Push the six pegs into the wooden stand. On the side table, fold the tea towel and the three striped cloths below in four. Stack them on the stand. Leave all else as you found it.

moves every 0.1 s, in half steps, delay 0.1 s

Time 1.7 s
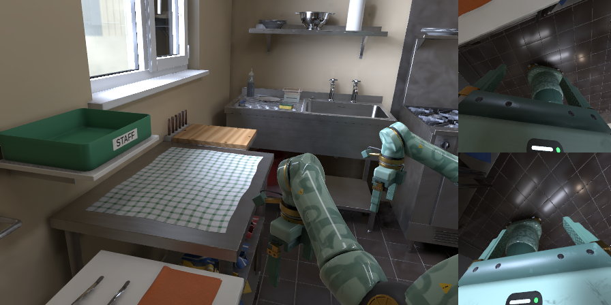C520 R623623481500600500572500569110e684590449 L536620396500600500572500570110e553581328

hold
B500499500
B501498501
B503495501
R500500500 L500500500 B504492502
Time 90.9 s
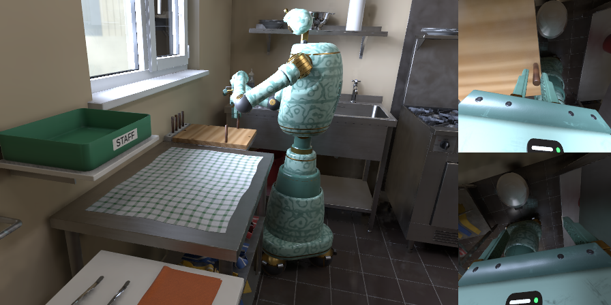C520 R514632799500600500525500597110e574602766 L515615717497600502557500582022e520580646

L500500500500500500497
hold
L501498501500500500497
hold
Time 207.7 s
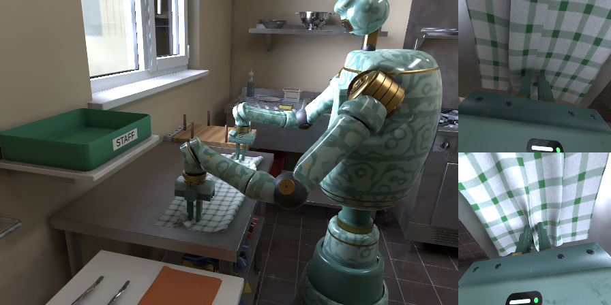C520 R516636604498600500403498524014e588590618 L478637472498600500597502475014e540591436

hold
R500506500500500500500
hold
hold
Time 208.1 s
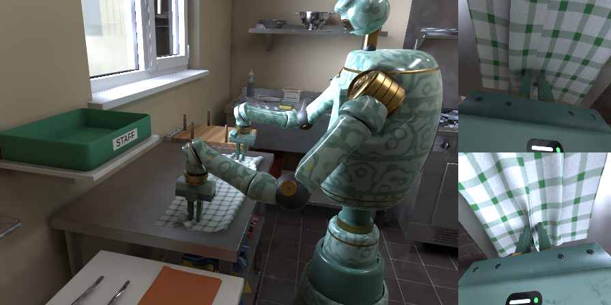C520 R516636604496600501403496524014e589590618 L478637472496600501597504475014e541591435

R497506500499500499507 L497506500500500500507
R494506500500500497514 L494506500500500497514
R493508502 L492506503
R493506502499500499508 L492506503499500499508
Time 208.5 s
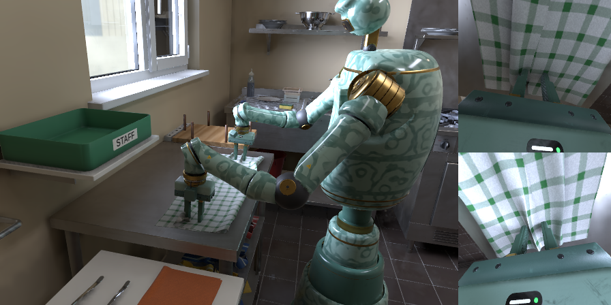C520 R516636604497600501403497524028e588590618 L477637472497600501597503475028e540591436

R492506503 L492506503
R492506503500500500507 L493506502500500500507
R490506502 L492506503
R492508500501500499508 L492506503501500499507
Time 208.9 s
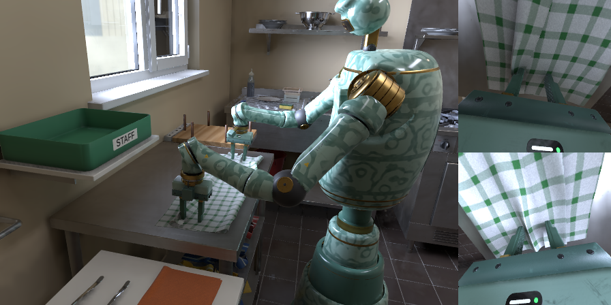C520 R514636605498600500403498524042e586590617 L475637473498600500597502475043e539590437

R490508502 L492506503
R493506502 L492506503
R496506502
hold
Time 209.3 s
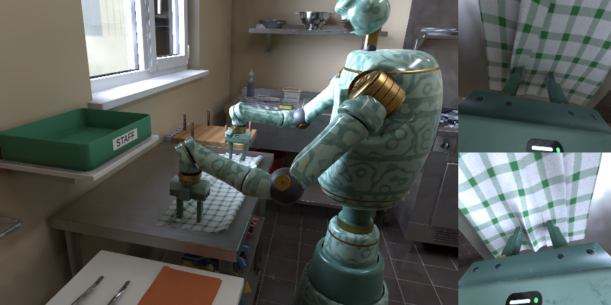C520 R513636605498600500403498524050e584589616 L474637473498600501597502475050e537589438

hold
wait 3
R494508500500500500507 L496506502500500500508
R490508502500500500515 L492506503500500500515
R490506502 L490506504
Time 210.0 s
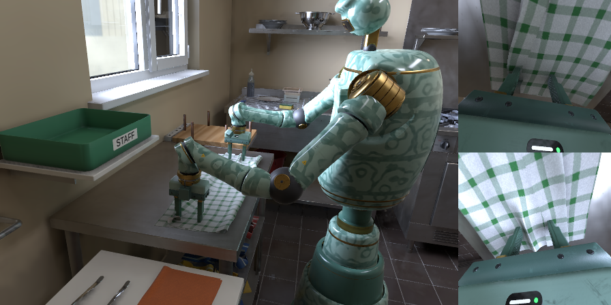C520 R512636605498600500403498524064e584589616 L473637473498600501597502475064e537589439

R492508503500500500508 L492506503500500500508
R492508503 L492506503
R492508503500500500508 L490506502500500500508
R492508503 L489504503
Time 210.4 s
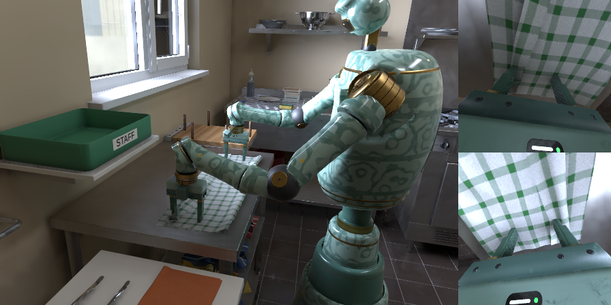C520 R510636606498600500403498524080e582588615 L471637474499600501597501475080e536588440

R492508503499500499508 L490504504500500500507
R490508502 L490504504
R493508502500502500507 L492504503500500503507
R493508502 L492504503
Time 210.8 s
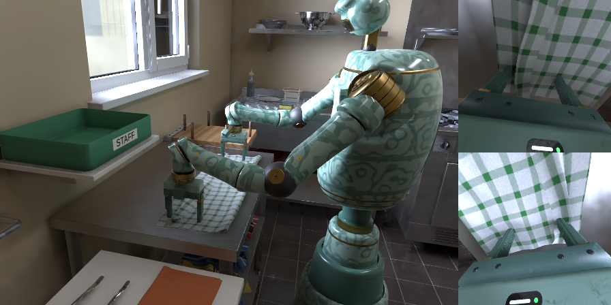C520 R508636606498600500403498524095e581588615 L469637474500600500597500475095e534587442

R492508503501500499508 L492504503501500501508
R490508502 L489504503
R492506503500500500508 L489504503501500501507
R492506503 L490504504
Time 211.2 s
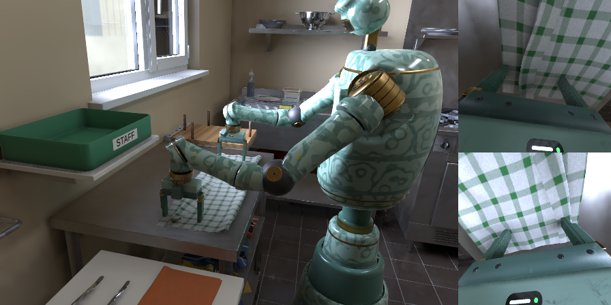C520 R506636607499600500403499524109e579587614 L468637475500600500597500475110e533586443

R492506503 L492504503
L494504503
R497506500
hold
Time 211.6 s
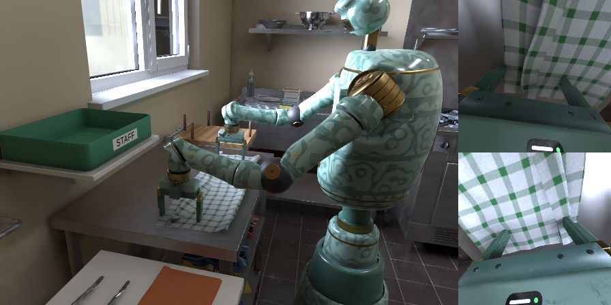C520 R505636607499600500403499524110e577586613 L466637475500600501597500475110e532585445

hold
R500500500500500503500 L499498501500500506500
R501494499500500508497 L499492501502500510496
R500486500503500517500 L500486500505500515500
R496480502506500522490 L501480499506500522487
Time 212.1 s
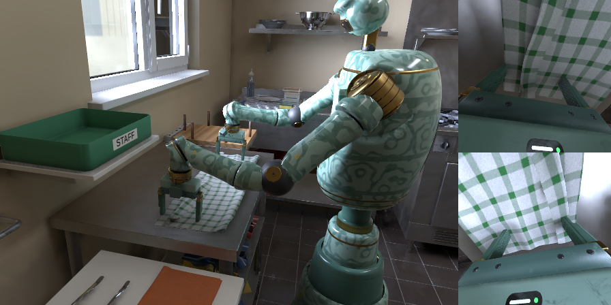C520 R505635607495600501403495524107e579587614 L466636475495600501597505475106e533586443

R489482509506500525487 L503482494506500525500
R479486513505500527485 L501488490508500527488
R475492518506500525500e521512504 L498492490508500527500
R475494518506500522496 L498494490506500522496
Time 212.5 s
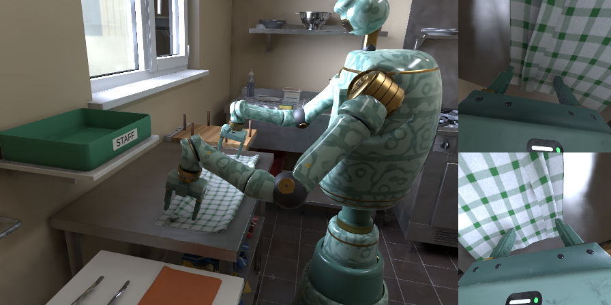C520 R501632609476597506406476524081e585589617 L466633474476597506594525476081e539590435

R475496515503500517500 L496496493505500515500
R476498513503500508497 L491500497502500507500
R476502510500500503500 L484502499
R475502509 L480502500500500500495
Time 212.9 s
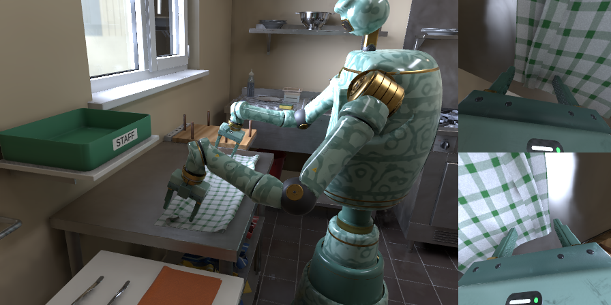C520 R496631612467594508409466523074e586590617 L465632473467594509591534477077e543592430

R475500509 L479500502
R476500508501500501496 L477500503
R476500508 L479500505
R475500506 L478500506
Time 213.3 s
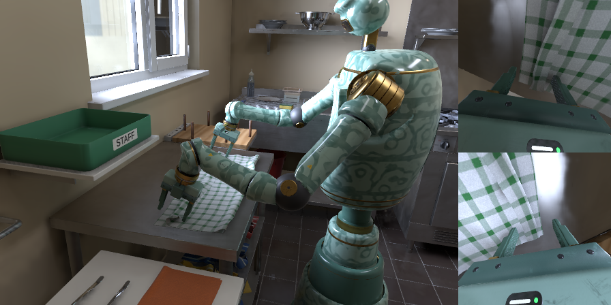C520 R491632614467594508409466523070e581588616 L459633473467594509591534477072e540590433

R475498506 L478500506
R478498506 L478498506500500503497
R476500505 L478498506
R475498506 L477498503500500500500
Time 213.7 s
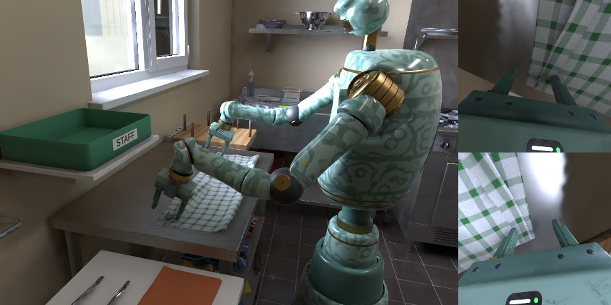C520 R485632616467594508409466523070e576585613 L454633475466594509591535477069e537588437

R475498506 L476498505
R475498506 L476498508
R478500506 L479498505
R482500505 L482498505
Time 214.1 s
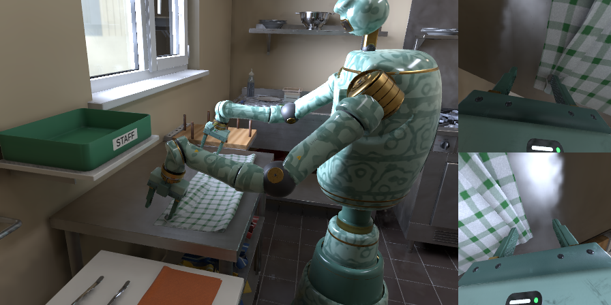C520 R479632617467594508409466523070e571582611 L449633476467594509591534477069e533586441

R486498503 L485498505
R492500503 L489500503
R496498502
L500498500
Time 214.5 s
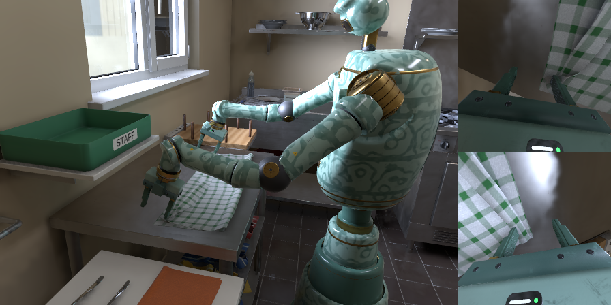C520 R476632618467594508409466523070e567580609 L446633477467594509591534477069e531583443

hold
hold
R500488500 L499488499
R503474500500500500497 L497474500
R510466498500500500497 L504466501
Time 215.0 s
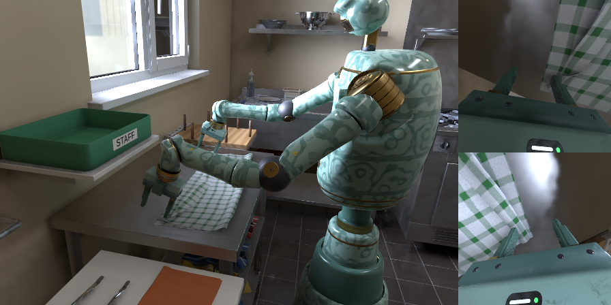C520 R476631618466594508409465523070e567579609 L446632477467594509591534477069e530583443

R518470498 L517468500500500500497
R531480496 L534480496
R542492493 L548494496
R548500493 L555500495e536532474
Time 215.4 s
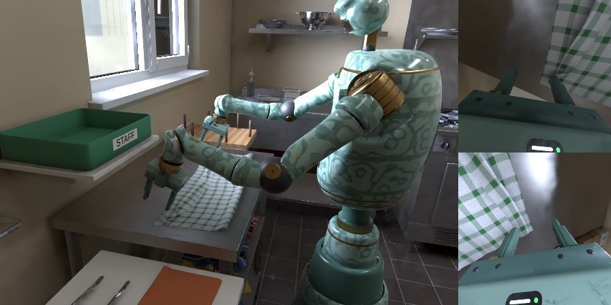C520 R480625617466594508409465523067e571581612 L449626476467594509591534477066e532584440

R548502493499500499497 L556500496
R548502493 L556502496
R546500492 L555502495500500500497
R546500492 L555502495
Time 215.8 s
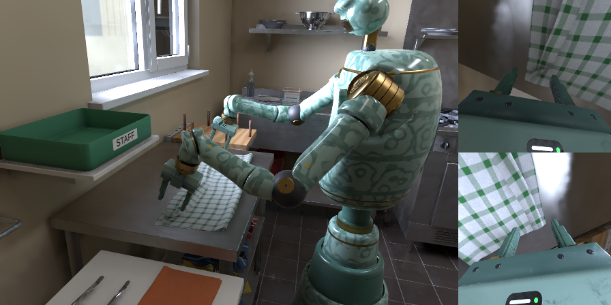C520 R490625616466594508409465523064e580586617 L461626475466594508591535477066e540590434

R548502493500500500497 L556502493
R545502493 L556502493
R545502493 L556502493500500497497
R542506493 L554508493
